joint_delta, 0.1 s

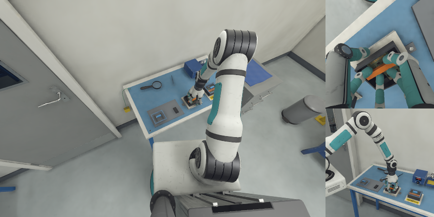R joints 11 49 105 1 26 -36, 555 -96 43, 0 1 -100, 92 40 0, 44, tips 0 -44 146, 23 -8 147, 14 19 148, -13 19 147, -22 -8 146. Torso joints 755. Camera 9 182 902, 49 -3 -87, -6 -100 0

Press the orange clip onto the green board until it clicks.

R500504499500496500485t500500500i499503500m498496498r502497498l501503499
